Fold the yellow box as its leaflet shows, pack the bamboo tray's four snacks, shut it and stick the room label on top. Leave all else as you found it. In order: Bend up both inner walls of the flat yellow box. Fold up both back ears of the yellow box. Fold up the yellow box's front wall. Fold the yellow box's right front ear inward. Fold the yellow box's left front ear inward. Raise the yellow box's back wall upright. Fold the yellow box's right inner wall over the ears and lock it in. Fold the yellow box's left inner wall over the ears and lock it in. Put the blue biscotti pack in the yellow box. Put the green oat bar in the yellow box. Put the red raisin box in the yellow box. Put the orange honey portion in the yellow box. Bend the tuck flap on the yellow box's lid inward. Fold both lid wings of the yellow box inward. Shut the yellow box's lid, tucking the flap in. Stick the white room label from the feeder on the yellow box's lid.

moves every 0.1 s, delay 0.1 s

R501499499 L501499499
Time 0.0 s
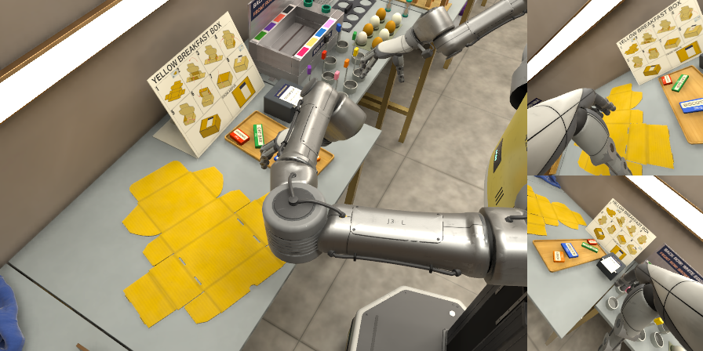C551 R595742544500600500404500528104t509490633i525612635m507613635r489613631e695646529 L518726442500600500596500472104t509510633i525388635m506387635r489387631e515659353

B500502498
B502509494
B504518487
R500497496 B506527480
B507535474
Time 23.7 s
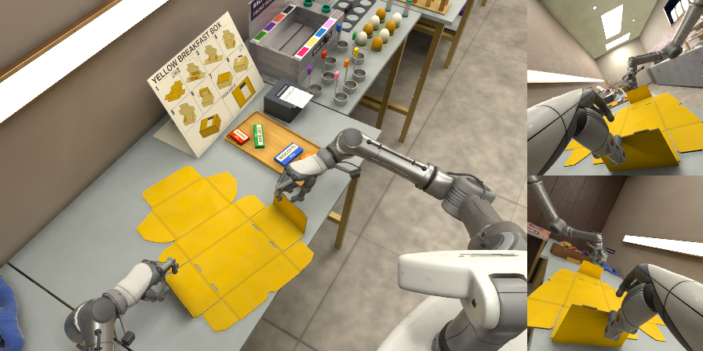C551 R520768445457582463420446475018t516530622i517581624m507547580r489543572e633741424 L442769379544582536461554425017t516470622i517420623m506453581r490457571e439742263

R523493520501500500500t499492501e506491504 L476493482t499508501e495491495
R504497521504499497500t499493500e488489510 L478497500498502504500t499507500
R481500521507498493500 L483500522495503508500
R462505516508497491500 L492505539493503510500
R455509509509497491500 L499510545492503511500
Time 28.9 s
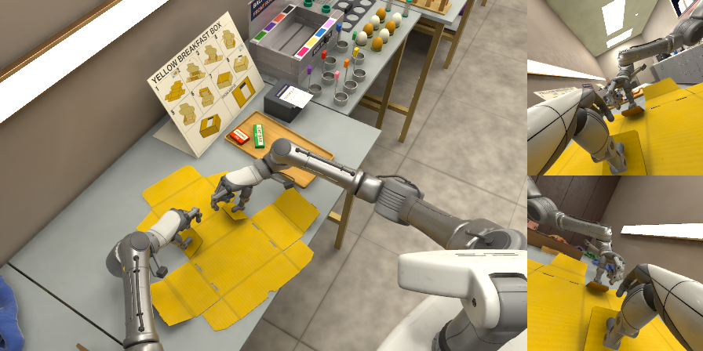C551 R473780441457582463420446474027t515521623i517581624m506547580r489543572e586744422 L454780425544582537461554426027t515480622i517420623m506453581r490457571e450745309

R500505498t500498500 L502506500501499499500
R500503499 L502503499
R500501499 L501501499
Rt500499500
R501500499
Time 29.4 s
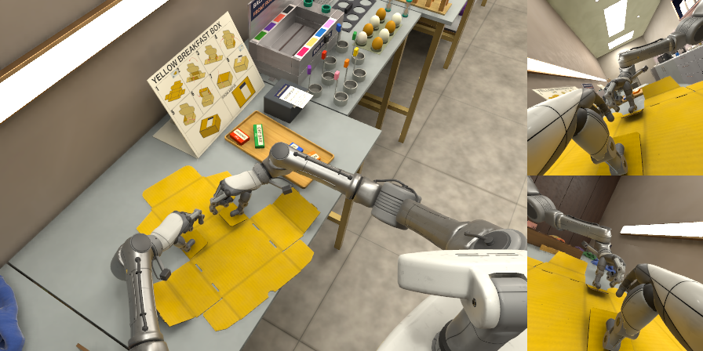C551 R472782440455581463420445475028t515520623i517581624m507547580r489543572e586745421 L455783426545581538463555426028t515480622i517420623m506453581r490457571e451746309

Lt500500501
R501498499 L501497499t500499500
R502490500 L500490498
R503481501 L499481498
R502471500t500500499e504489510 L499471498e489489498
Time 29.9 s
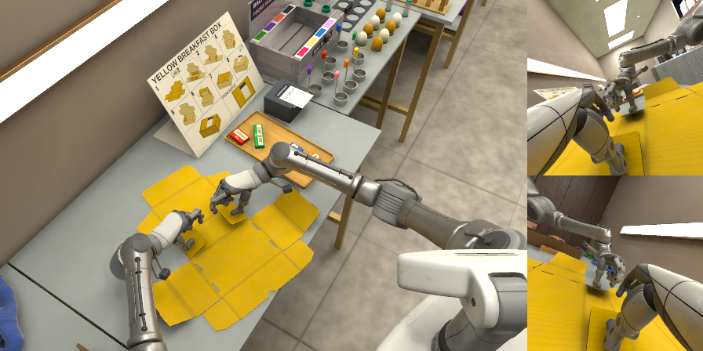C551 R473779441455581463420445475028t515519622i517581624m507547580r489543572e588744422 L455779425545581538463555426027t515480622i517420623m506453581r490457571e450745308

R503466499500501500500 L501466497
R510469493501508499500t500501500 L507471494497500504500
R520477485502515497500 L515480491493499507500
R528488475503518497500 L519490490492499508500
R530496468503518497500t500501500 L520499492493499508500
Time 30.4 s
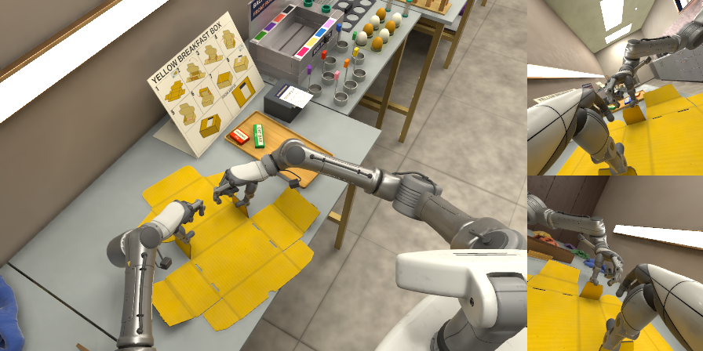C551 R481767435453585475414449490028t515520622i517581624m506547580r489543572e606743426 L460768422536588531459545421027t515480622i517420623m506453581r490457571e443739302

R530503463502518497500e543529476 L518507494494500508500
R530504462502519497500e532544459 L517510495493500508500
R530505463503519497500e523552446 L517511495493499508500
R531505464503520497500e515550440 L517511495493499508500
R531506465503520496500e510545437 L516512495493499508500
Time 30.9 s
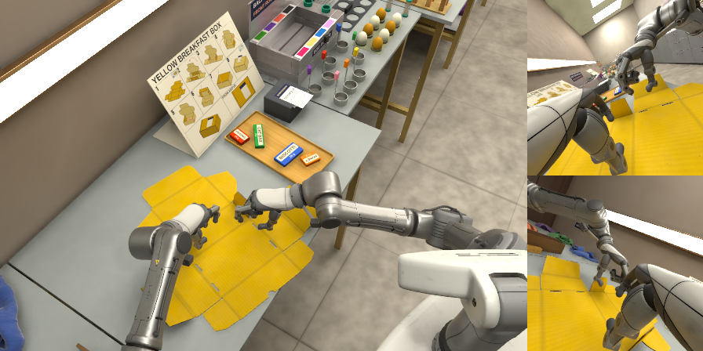C551 R495768419452588493413453515027t515521622i517581624m507547580r489543572e623763405 L467773420524595521455530416027t515480622i517420623m506453581r490457571e442738302

R530507465503520496500 L515513496493499508500
R529508466503519496500 L513514496493499508500
R529510468503519495500 L511514497493499509500
R527513471503519495500 L510513497493500509500
R524519474503520495500 L509514498494500508500
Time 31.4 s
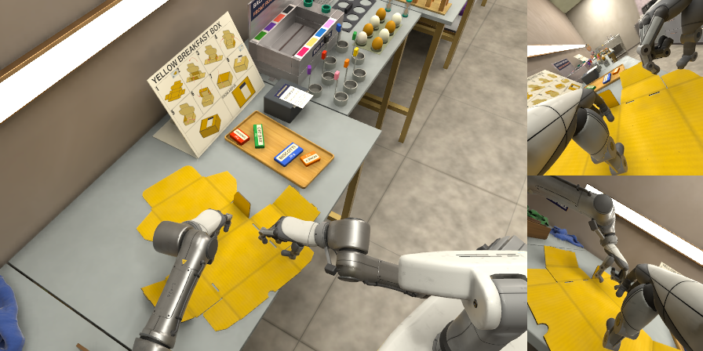C551 R510772403458590513420457541027t515521622i517581624m507547580r489543572e627780371 L473781418510599508453512413027t515480622i517420623m506453581r490457571e444738306

R521526478503520495500e500512435 L508515497493499508500
R517529482503519495500e504506454 L507514497494499507500
R510521490502512496500e504502477 L505508499496499505500
R504510496
L501499500
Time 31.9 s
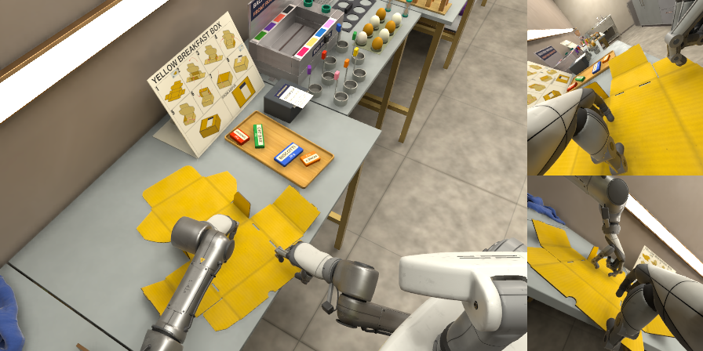C551 R518782397468591526430459559027t515521622i517581624m507547580r489543572e629783351 L475786417500600500454500411027t515480622i517420623m506453581r490457571e446739310

hold
hold
hold
R501509501 L501505500
R501518502 L501510501
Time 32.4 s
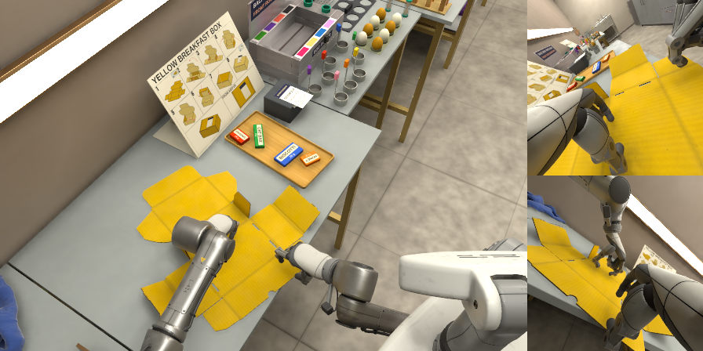C551 R518783397469591526430459559027t515521622i517581624m507547580r489543572e629783350 L475787417500600500454500411027t515480622i517420623m506453581r490457571e446739310

R501521503500499500500 L501511500
R500517502 L501510500
R498512503 L501511499
R496508504 L500515498i500499501
R496503505 L500515498t500498501
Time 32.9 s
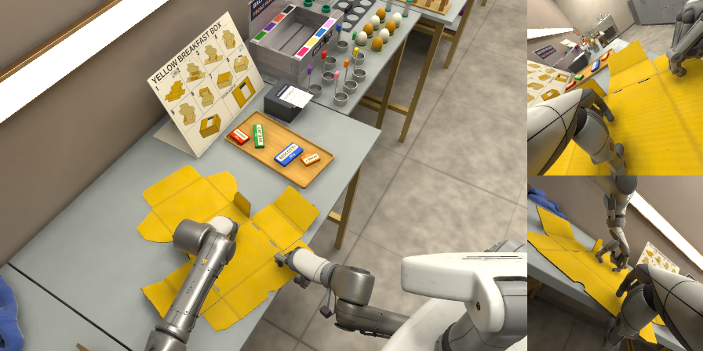C551 R517792399469591526429459558027t515521622i517581624m506547580r489543572e631782350 L475790417500600501454501411028t515481620i517420622m506453581r490457571e448741310

R496499505 Lt500499502
R497494504 Lt500496501i500502501m500500498r500500499
R498490502499500499500 Lt500493501i500505501m500500496r500500497
R498484502499500498500 Lt500492501i500506501
R497480504498500498500 Lt500492501m500500497r500500497
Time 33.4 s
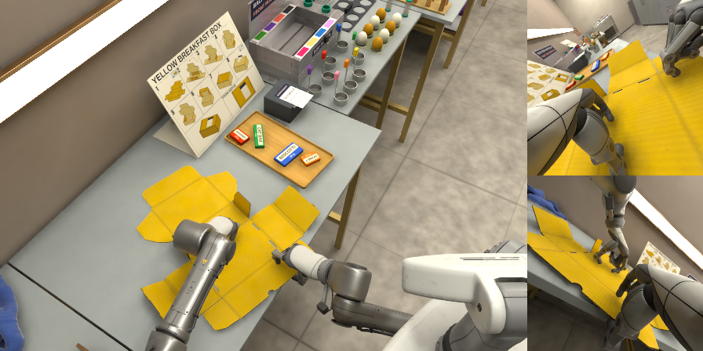C551 R516788400470592525429461558028t515520622i517581624m507547580r489543572e628783353 L475790418500600501454501411027t515480620i517421621m506453577r490457569e448741310

R495478506498500498500e483501520 Lt500493501m500500497r500500497
R493478508498500497500e480500522 Lt500495501i500504501m500500497r500500497
R491478511498500497500t501504500e476499523 Lt500497501i500502501m500500497r500500497
R489480513498500497500t501505499e475498524 Lt500499502i500501502m500500497r500499497
R487482515498500497500t501506499e477496531 Li500500502m500499498r500499499
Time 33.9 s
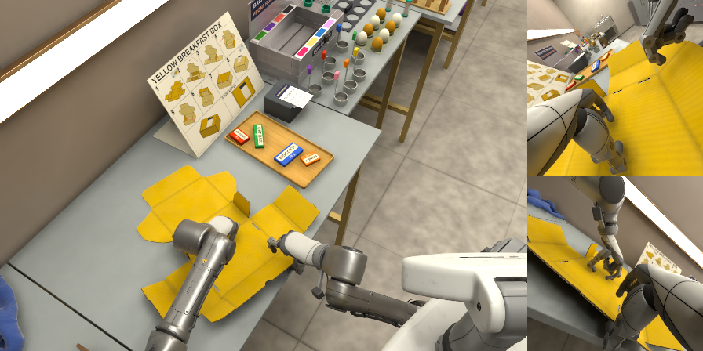C551 R512778404474594522427466560030t514517623i517581624m507547580r489543572e618783363 L475790418500600501454501411024t515477620i517422621m506453573r490456564e448741310

R486485516498500497500e478494533 Lt500500502m500500501r500499501
R485488519498500498500t501507499e480491536 Li500499502m500500503r500500503
R484491520498500498500e481491531 Lt500501502r500500503
R483494520500500499500e484493522 Lm500500503r500501503
R483497519501500501500t501506500e487495514 Lm500500503
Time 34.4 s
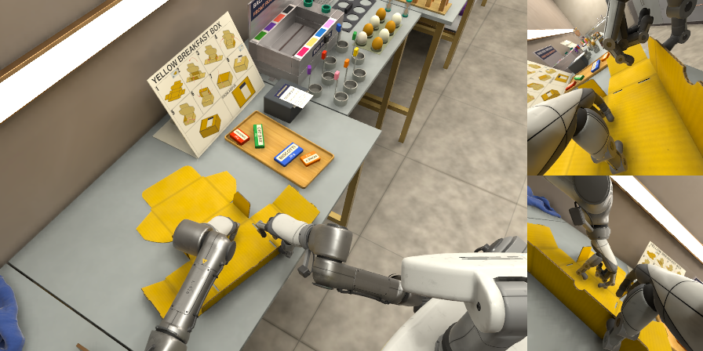C551 R505773413477595519426470560027t515520622i517581624m507547580r489543572e608779378 L475790418500600501454501411024t515477620i517421621m506453575r490456567e448741310

R484501519502500503500e492496510 Lr500500502
R485504518502500503500 Lm500500502
R487507516502500503500 Lt499502502
R488509515502500503500 Lr500500501
R490512513502500503500 Lm500500501
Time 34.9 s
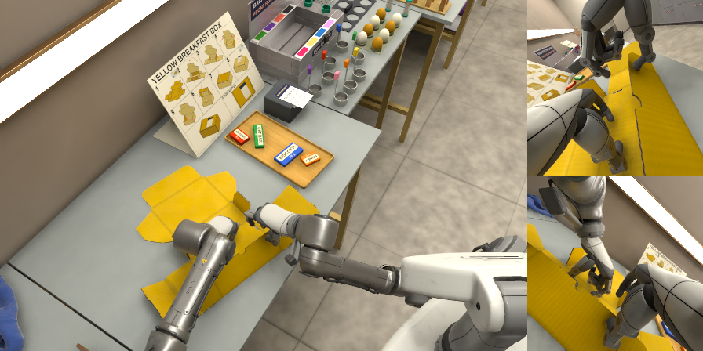C551 R497775422473594522428465560025t515523622i517581624m506547580r489543572e605778381 L475790418500600501454501411024t515477620i517421621m506453578r490456569e448741310

R491514511503500502500t501503500
R493516509503500502500t500502500
R493518508502500502500
R495519506501500503500
R496521505501500502500
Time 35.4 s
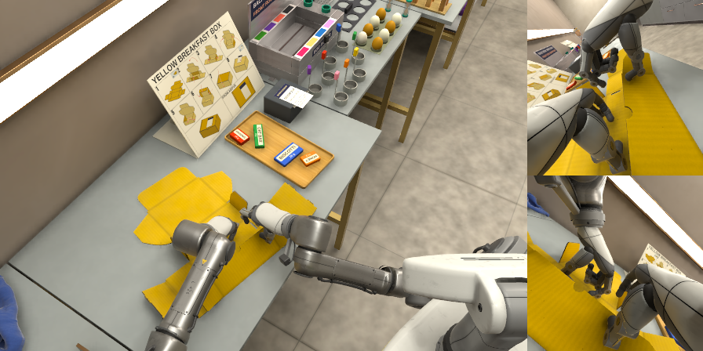C551 R494779426469592525429460558020t516528619i517581624m507547580r489543572e605778380 L474790418500600501454501411023t515477620i517422621m506453579r490456570e448741310

R496522504t499497503 Lr500500501
R496520504t499493504
R496519503t498489505
Rt497486506
R498512501501501501500t497484506
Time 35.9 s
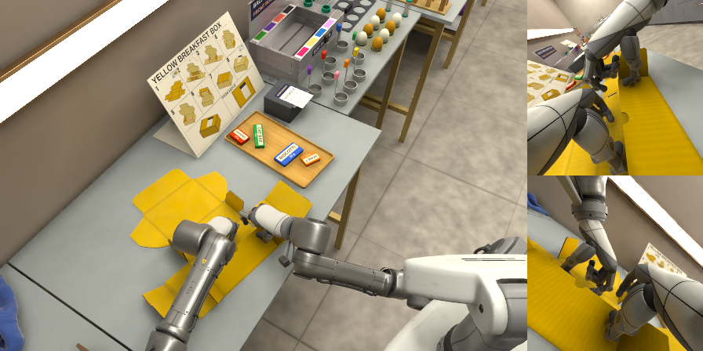C551 R493783427469592525429460558018t517530619i517581624m507547580r489543572e606778379 L475790418500600501454501411024t515478620i517423620m506453579r489456570e448741310

Rt497483506
Rt497482505
R501509500500500500500t496480505
R501509500t496479505
Rt496477505
R500509501500499499500t496477505
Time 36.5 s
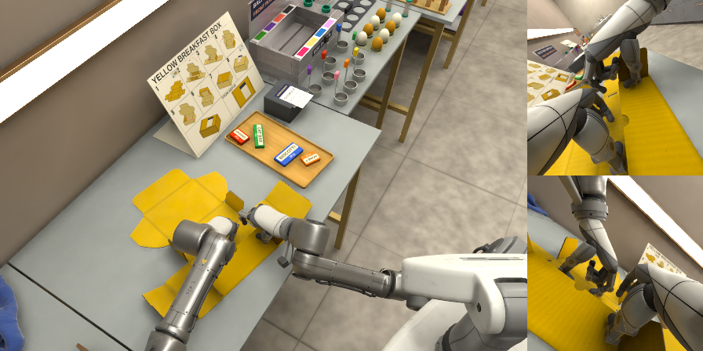C551 R493782427468591526430459558021t516527621i517581624m507547580r489543572e606779379 L475790417500600501454501411024t515478620i517423621m506453579r489456570e448741310

R496507504500495499500t496476504
R492505507500491499500t496476504
R493511508500492500500
R497518506501496501500t497483503
R500521505t498487503
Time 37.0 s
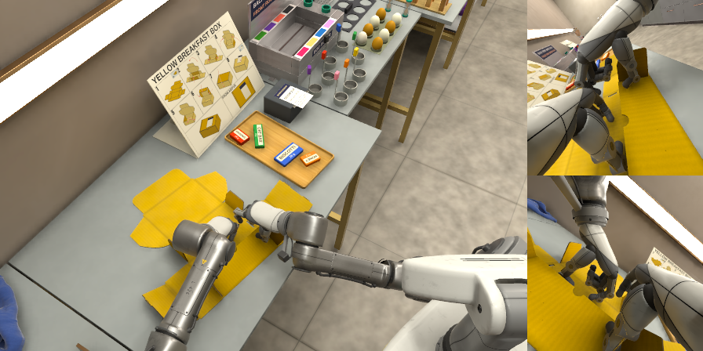C551 R490781428466591522424459551033t514515622i517581624m507547580r489543572e606776385 L475790417500600501454501411023t515477620i517422621m506453579r489456570e448741310

Rt498489504
Rt498489505
R500519505t498490505
Rt498491505
Rt498492505
R499518505t498493506
R500513505501500500500t498493506
R500510504t499494506
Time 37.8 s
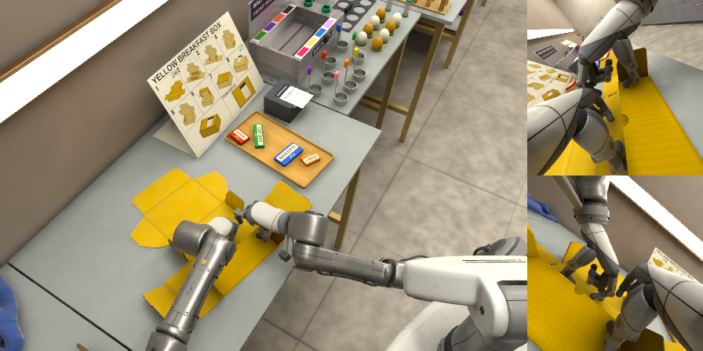C551 R490781427466592522424460551030t514518621i517581624m506547580r489543572e606776386 L475790417500600501454501411023t515477620i517422621m506453579r489456570e448741310

R499515505502500501500t499494505e505502496
R499523506503500502500t499495504e507504491
R499524506502500502500t499496504e506505490
R498522505t499495505e504505490
Re503504491
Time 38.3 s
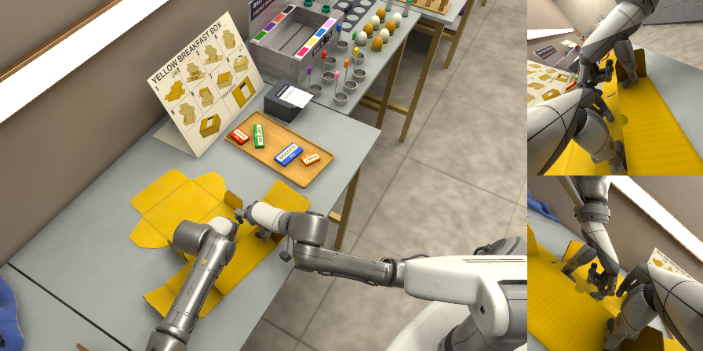C551 R491782428466591522424459550026t515521621i517581624m507547580r489543572e607776386 L475790417500600501454501411023t515477620i517422621m506453579r489456570e448741310

hold
hold
hold
R501507501
R504496499501501501500
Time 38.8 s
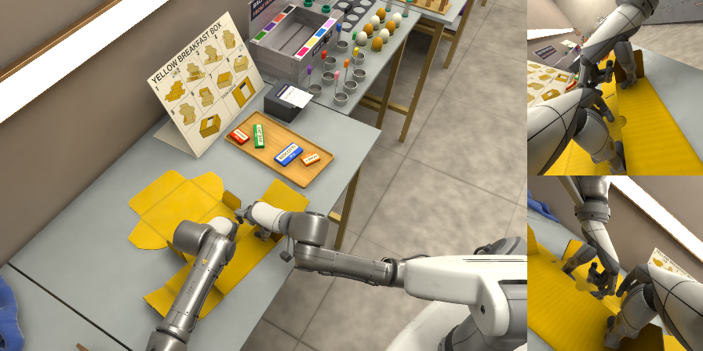C551 R491782428466591522424459550023t515524621i517581624m507547580r489543572e607776386 L475790417500600501454501411023t515477620i517423621m506453579r489456570e448741310

R504489499t498489505
R504484498t498490503
R504480497t499493501
R504478496
R508476495t500500499
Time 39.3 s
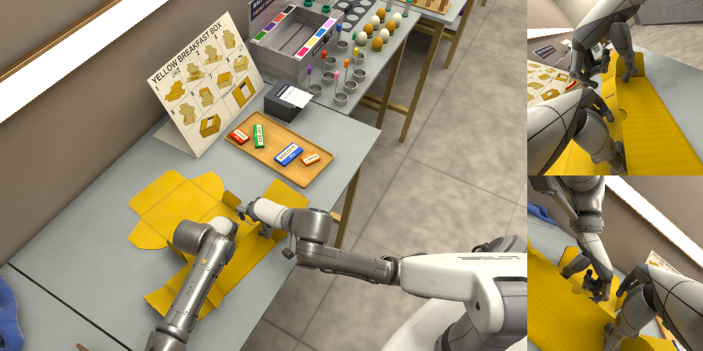C551 R492774427465591523425458551035t513513627i517581624m506547580r489543572e607775387 L475790418500600501454501411024t515478620i517423620m506453579r489456570e448741310

R513475495500499500500t501504499e505495512
R521483499499496497500t501505498
R528494503497492494500t501506498
R532500505496489492500t501505497
R532500506495489492500
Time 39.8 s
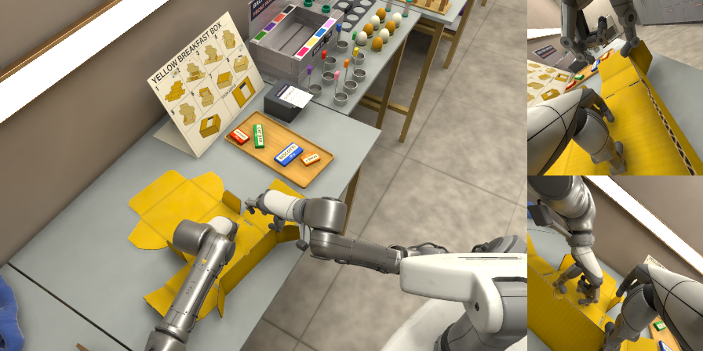C551 R502766426468593519419463546030t514518624i517581624m506547580r489543572e617770397 L475790418500600501454501411024t515478620i517423620m506453579r489456570e448741310

R532500506495489492500
R530500505496490492500t500501499
R519500503497493495500
R507500501
hold
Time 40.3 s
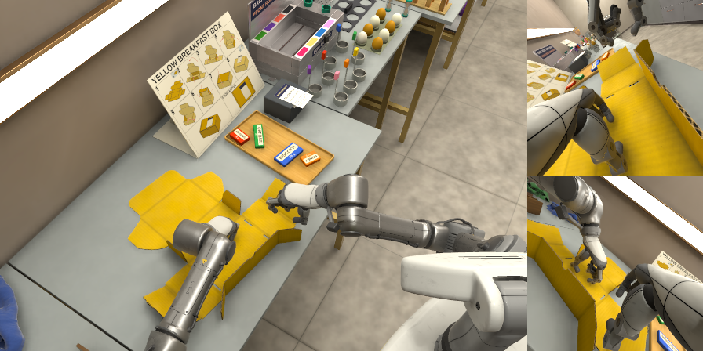C551 R516766428477597509409475534027t515520622i517581624m507547580r489543572e629762406 L475790418500600501454501411024t515478620i517423620m506453579r489456570e448741310

R499500500500500499500
hold
hold
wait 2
R499501500
R499502501
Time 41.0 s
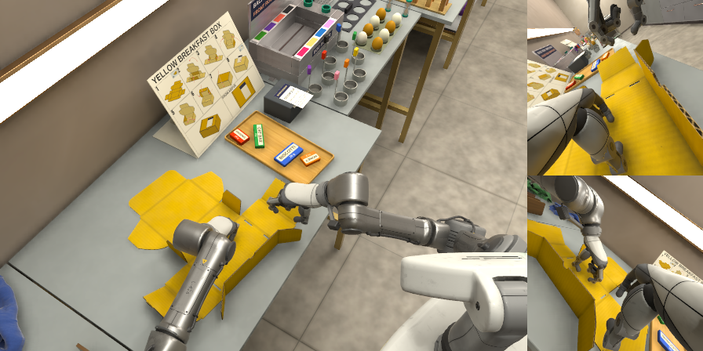C551 R516766428477597508409476534027t515521622i517581624m507547580r489543572e629762406 L475790418500600501454501411024t515478620i517423620m506453579r489456570e448741310

hold
hold
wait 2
R500500499 B500498502
R501500498500501500500 L502513497499501500500 B501496504
R501500497 L502513497499502500500 B501494506
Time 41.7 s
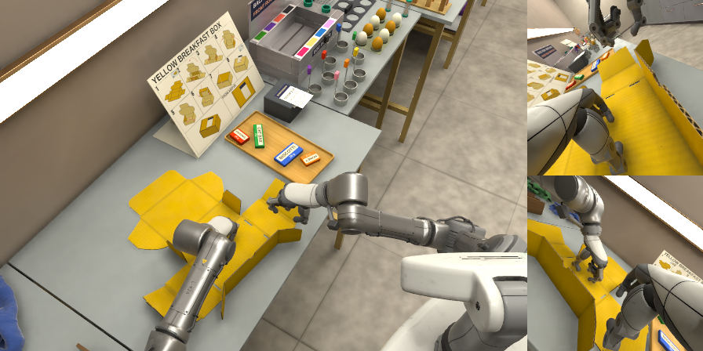C551 R516767428478597509409476534027t515521622i517581624m506547580r489543572e628762407 L475790417500600501454501411024t515478620i517423620m506453579r489456570e448741310

R501501497500502500500 L502513496 B501492507
R501501496500502500500 L502513496499502500500 B502489509
R502500496500502500500 L502513495499503500500 B502488510
R502500496500502500500 L503513496499503500500 B502487512
R502500495500503500500 L503513496499503500500 B502486513
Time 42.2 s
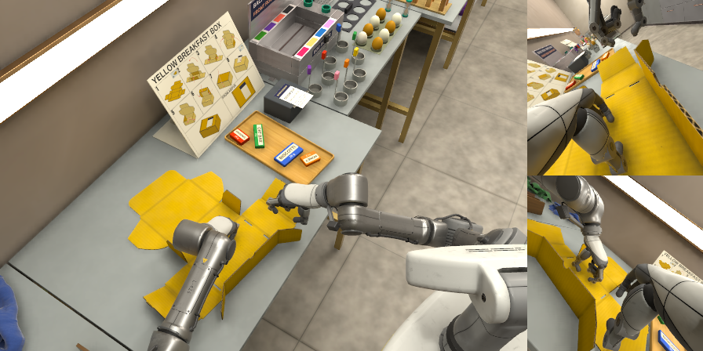C551 R516767428477597509409476534027t515521622i517581624m506547580r489543572e628764410 L475790418500600501454501411024t515478620i517423620m506453579r489456570e451740310

R503500494500503500500 L503513495499503500500 B503484514
R503500494499503500500 L503513495499503500500 B503484514
R503500494500503500500 L503513495499503500500 B503483514
R502500494500503500500 L503513495499504500500 B503484514
R502500494500503500500 L503513495500504500500 B502484514
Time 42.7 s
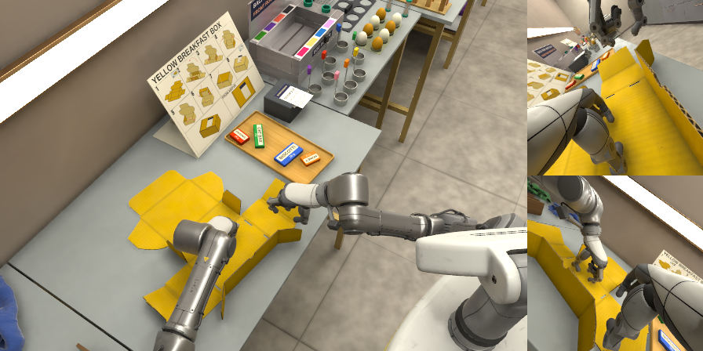C551 R516767429477597509409476534027t515521622i517581624m507547580r489543572e627766416 L475790418500600500454500411024t515479620i518424620m506453579r489456570e455740310

R502500494500502500500 L503513496500503500500 B502485514
R502500494500502499500 L502513495499503500500 B502485513
R502500495500502499500 L503513495499503500500 B503486512
R501500496500502500500 B502488511
R501501496500502500500 L503513496500502500500 B502489510
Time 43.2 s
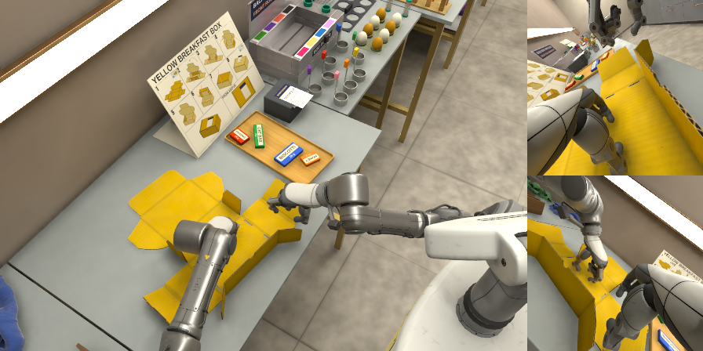C551 R516767429477597508409476534027t515521622i517581624m507547580r489543572e626768421 L475790418500600500454500411024t515479620i518424620m506453579r489456570e459739309

R501501496500502500500 B501491508
R501500497 L502513496499502500500 B501493506
B501496504
hold
R499500499
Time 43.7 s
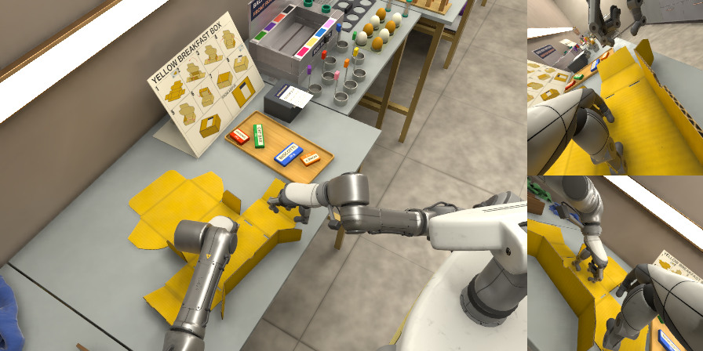C551 R516767429477597508409476534027t515521622i517581624m507547580r489543572e625769423 L475790418500600500454500411024t515479620i518424620m506453579r489456570e460739309

hold
hold
hold
R500503490500499500500 L500500500500500500500
R499507480500498500500
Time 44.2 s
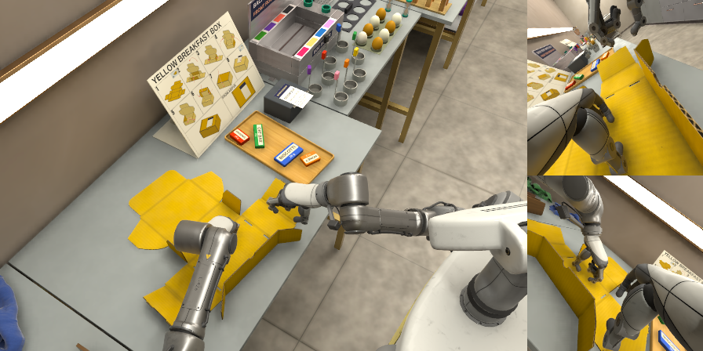C551 R516767427477597508409476533027t515521622i517581624m506547580r489543572e625769422 L475790418500600500454500411024t515478620i518424621m506453579r489456570e460738309

R500511477500498500500 Li499496502
R501515481500498500500
R502524488500498500500
R501530496500498500500
R501525508
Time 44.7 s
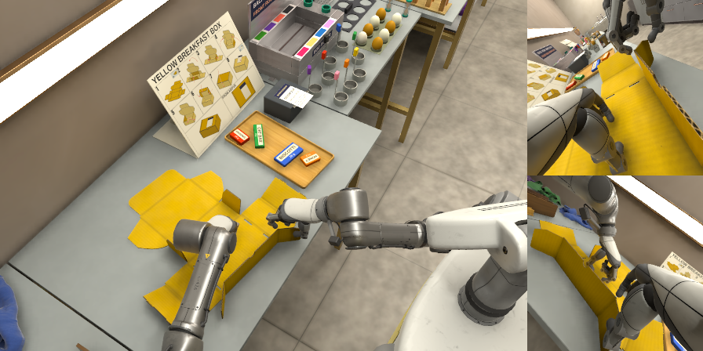C551 R516776420477597507408476530027t515521622i517581624m507547580r489543572e629773415 L475790418500600501454500411025t515478621i517422622m506453579r489456570e460738309

R499515518
R496511524500494499500
R492509525499487499500m500499506
R486504522499484500500m500500503
R483498517500483501500
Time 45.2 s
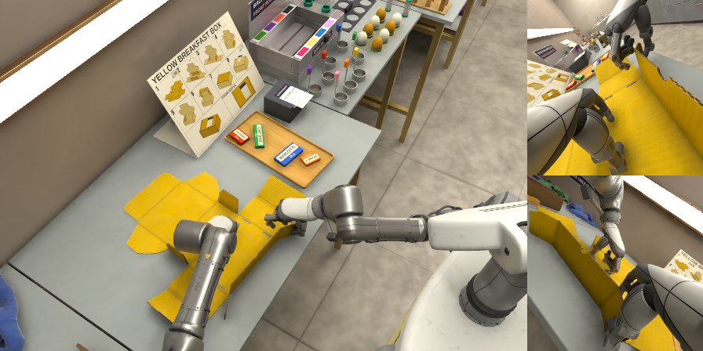C551 R513782429477597504405477519027t515520622i517581624m507546580r489543572e632766426 L475790418500600501454500411025t515479621i517421622m506453579r489456570e460738309

R479498511500482501500m500501500
R477498507500482501500
R475498501500483501500
R474498495500483501500t500501500
R475497488499483500500
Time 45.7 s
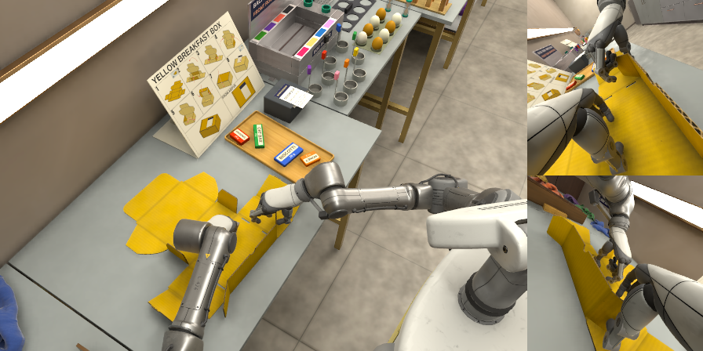C551 R500782432476597497404476486029t514519622i517581624m507547580r489543572e623754442 L475790418500600501454500411025t515478621i517421622m506453579r489456570e460738309

R477497483499483500500
R481498477500483500500t501504500
R486498474500483501500
R491498472500484500500t501507500
R496498474500486500500t501508499m500499500
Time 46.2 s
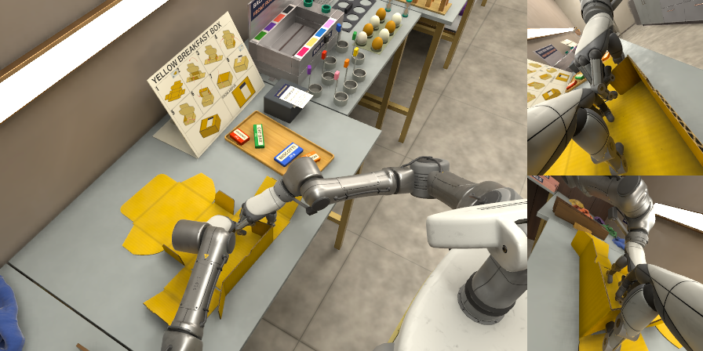C551 R493782422478597490412476460031t514517623i517580624m507548580r489543572e611746448 L474790418500600501454501411026t515480621i517421622m506453579r489456570e460738309

R500498477499488500500
R502499481499490500500t502508499
R503499486500493499500t502508499
R503498490500495499500
R501492500t501507499
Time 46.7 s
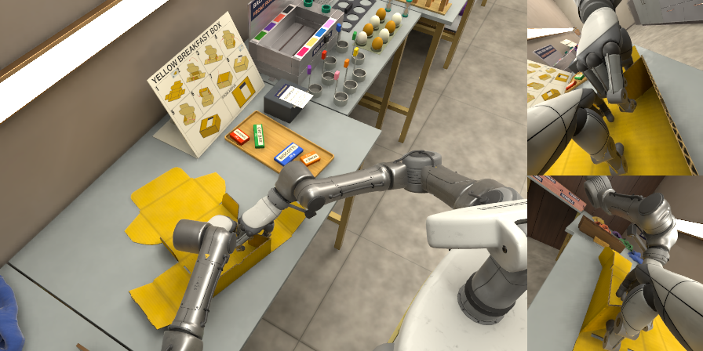C551 R493781413480597487420476445028t515520623i517581624m507547580r489543572e608744450 L475790418500600500454500411026t515480621i517421622m506453579r489456570e460738309

R500483510t501507498 L501502499
R500468515 L501497499
R501460513 L501492499
R502471507t500500499 L501487499
R500488502t499496501 L499484498500499500500m500500501r500501501
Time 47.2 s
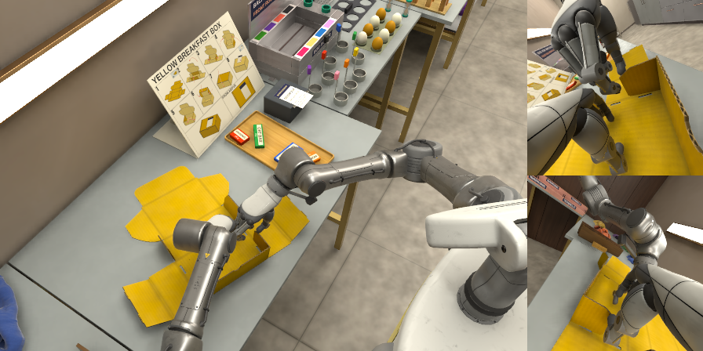C551 R493768418480597486420476444021t516527621i517581624m507547580r489543572e607736455 L475788418500600500454500411027t515479622i517420623m506453579r489456570e459737309

R493499501501501498500t499494501 L492479494502493500500
R485503503502502497500 L483474490504486500500
R481505503502503496500 L479472486505482500500
R480505503503503496500 L480472483505481500500
R483507502503503496500 L484472478505481500500
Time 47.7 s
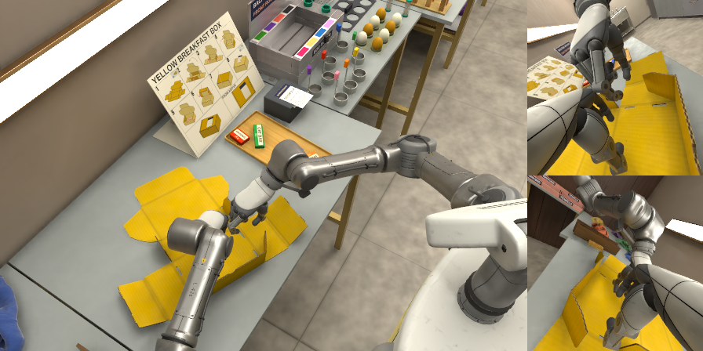C551 R487769420485598489418481446026t515521622i517581624m507547580r489543572e599735454 L468776414499600506472505404026t515479622i517420623m506453580r490457571e457737299

R485509502503503496500 L488472473505482500500
R488513500503503496500 L493476468505482500500
R489515499503503496500 L497482466505481500500
R491517499503503496500 L502490464505481500500
R491517499503503496500 L506495463505482500500
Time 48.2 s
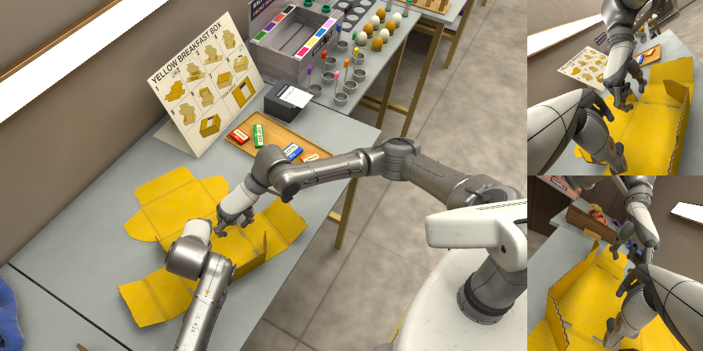C551 R480776421492600494414490450026t515521622i517581624m507547580r489543572e590736451 L463764400496599514506515401026t515479622i517420623m506453580r490457571e459743281

R491517499503504497500 L509499463504482500500
R491518499503503497500 L511500463504482500500
R491518500503503496500 L511501463504482500500
R491516499502503496500 L510501465504483500500
R495510499 L507501477502488500500
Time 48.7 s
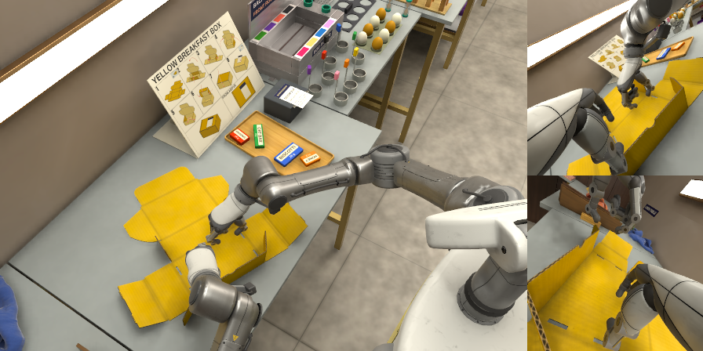C551 R475785421499600499411499454026t515521622i517581624m507547580r489543572e583738447 L467763381491597521537523410026t515479622i517420623m506453580r490457571e471755265

R499503499501501500500 L504501491
hold
hold
hold
hold
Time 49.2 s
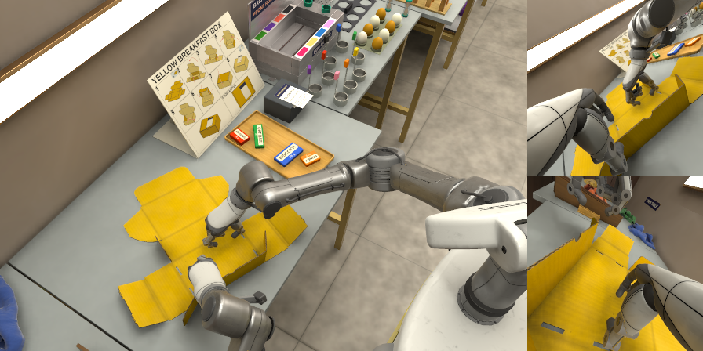C551 R474787421500600500410500456026t515521622i517581624m507547580r489543572e582738447 L468763377489597521543524413026t515479622i517420623m506453580r490457571e473756264

R502498500
R503498500 L502500500
hold
hold
hold
R503487501500503501500 L496497509498508500500t499503501i499497501
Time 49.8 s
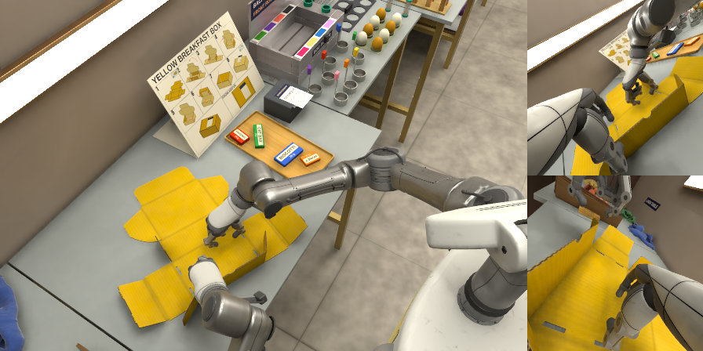C551 R475787421500600500410500456026t515521622i517581624m507547580r489543572e583738447 L468764377489597521543524413026t515479622i517420623m506453580r490457571e473756264

R505476503500507503500 L492494519496515500500t499507505i500493505
R507471504499509504500 L489491524496518500500t497512508i500492507
R508473503499510504500 L489492524496518500500t497511510i500491510
R512475501500510503500 L489491523496519500500t497512507i500493507
R516479500500509503500 L489491523495519500500t498509504i500490505
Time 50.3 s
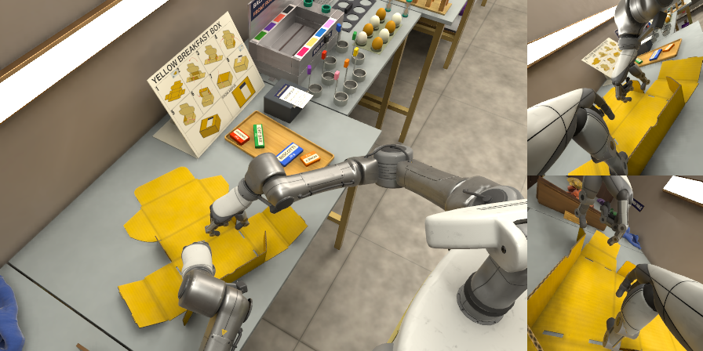C551 R478774423494600500405494470026t515521622i517581624m507547580r489543572e589738449 L463761388495599516516517403047t512493633i516407634m506453580r490457571e460743272

R521484499499509504500 L490493523495519500500t498509501i500488502
R524487499499510504500 L492496524496518500500t499508500i500489500
R525490498499511504500 L495500524496518500500
R524491497499511504500 L496504524496519500500
R520494496500510504500 L498508524496519500500i500499500
